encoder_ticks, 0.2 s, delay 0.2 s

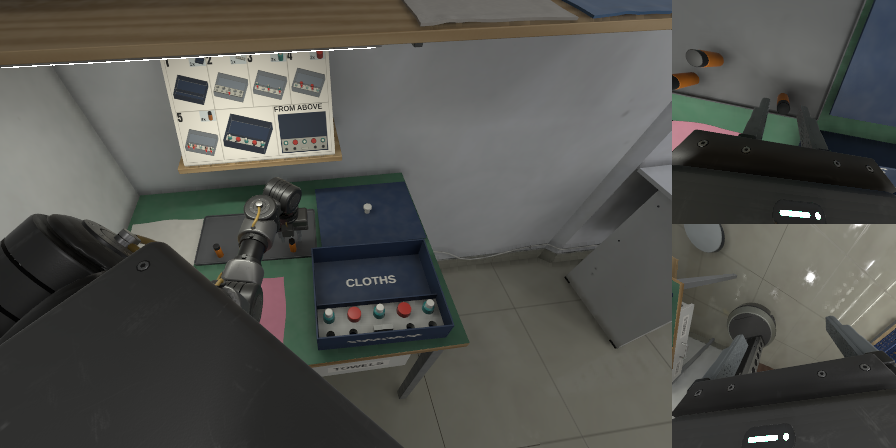R joints -35 127 17 112 -57 19 135, 437 -486 409, 0 0 -100, 0 -100 0, 110. L joints 16 12 31 76 -26 -88 37, 487 513 70, 9 9 -99, 69 -72 0, 39. Torso joints 938. Base. Head 38 50. Camera 111 47 830, 51 39 -77, 61 -79 0
1647,3497,2246,3320,1401,2266,3582,110,2226,2190,2397,2915,1755,1044,2465,39,938,0,0,2048,2480,2617

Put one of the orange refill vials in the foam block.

1646,3498,2246,3320,1401,2266,3582,110,2217,2205,2365,2863,1775,1104,2472,39,938,0,0,2048,2480,2617
